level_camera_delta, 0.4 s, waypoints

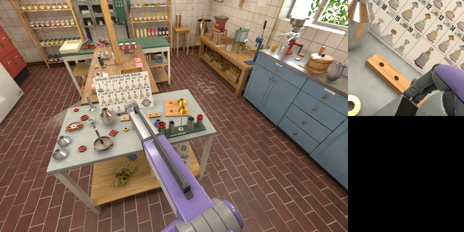R -289 755 797, 0 100 0, -26 0 97, 34, tips 15 20 122, 24 69 123, 7 68 123, -9 31 76, -17 31 67. Base. Camera 833, 0 67 74, 100 0 0

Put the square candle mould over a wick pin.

R500468500500500500486t502526492i498487497m500486496r500498494l501500494 B500500500
